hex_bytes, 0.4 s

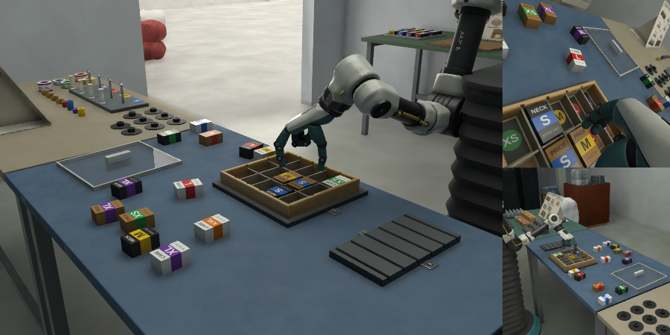R 104 415 1047, 0 100 1, -93 -1 37, 71, tips 15 4 124, 24 89 125, 6 90 126, -10 40 64, -22 39 59. Base. Camera 499, -1 38 93, 100 2 0

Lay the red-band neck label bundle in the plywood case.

7DC86279E80480B5F942D8008008008008008008008008008008018127FF801812800800800
